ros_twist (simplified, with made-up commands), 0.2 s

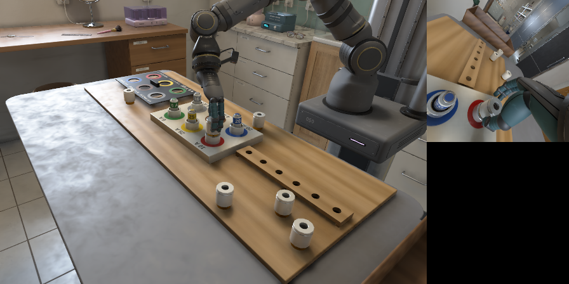R 540 -73 88, 0 -1 -100, 47 88 -1, 45, tips 13 11 105, 20 68 106, 6 68 105. Base. Camera 938 408 408, -55 -66 -52, -78 62 4

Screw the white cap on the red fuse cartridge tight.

twist: {linear: {x: 0.000, y: -0.003, z: -0.001}, angular: {x: 0.00, y: -0.03, z: 1.79}}
gripper: {position: 0.043}
thumb: {thumb_x: 0.001, thumb_y: 0.015, thumb_z: 0.000}
index: {index_x: -0.001, index_y: -0.012, index_z: 0.000}
middle: {middle_x: 0.000, middle_y: -0.011, middle_z: 0.000}
cmd_vel: {linear: {x: 0.000, y: 0.000}, angular: {z: 0.00}}
